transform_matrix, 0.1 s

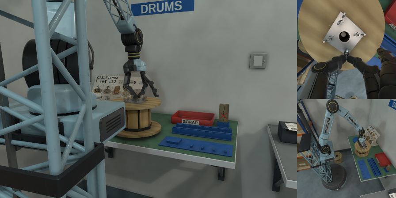R 623 15 1040, 4 -5 -100, 38 -92 6, 0, tips 0 -12 175, 30 95 176, 0 10 177, -30 95 176. Base. Camera -392 -371 1231, 93 30 -20, 30 -95 -1
matrix: 0.923 0.381 0.045 0.623 0.383 -0.922 -0.049 0.015 0.022 0.062 -0.998 1.040; gripper: 0.000; thumb: 0.000 -0.012 0.175; index: 0.030 0.095 0.176; middle: 0.000 0.010 0.177; ring: -0.030 0.095 0.176
base: 0.000 0.000 0.000

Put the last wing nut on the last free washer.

matrix: 0.923 0.380 0.053 0.623 0.382 -0.923 -0.044 0.014 0.033 0.061 -0.998 1.031; thumb: 0.000 -0.002 0.171; index: 0.030 0.095 0.177; middle: 0.000 -0.006 0.170
